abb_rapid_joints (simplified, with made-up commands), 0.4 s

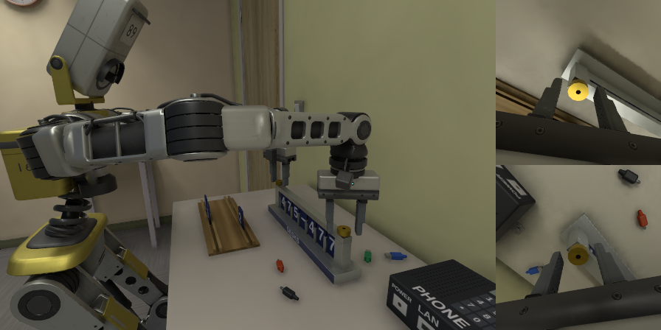R joints 100 36 -109 51 -76 84 129, 584 -335 117, 0 0 -100, -90 43 0, 46. L joints 96 -4 -103 39 -76 86 -118, 573 7 117, 0 0 -100, 35 -94 0, 46. Torso joints 359. Base. Camera 278 -754 392, 23 94 -26, 97 -25 -4
T_ROB_R: MoveAbsJ [99.5,35.9,-109.1,51.2,-75.5,84.3,128.6], v10, fine, tool0;
T_ROB_R: g_MoveTo 45.6;
T_ROB_L: MoveAbsJ [96.0,-4.0,-103.3,38.5,-75.6,86.3,-118.0], v10, fine, tool0;
T_ROB_L: g_MoveTo 46.3;
Set_torso [359.3];
Set_base [0.0,0.0,0.0];

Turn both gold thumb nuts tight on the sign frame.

T_ROB_R: MoveAbsJ [100.9,36.1,-108.8,51.4,-75.4,85.7,128.9], v20, fine, tool0;
T_ROB_L: MoveAbsJ [97.8,-3.7,-102.6,39.0,-75.0,87.9,-117.7], v30, fine, tool0;
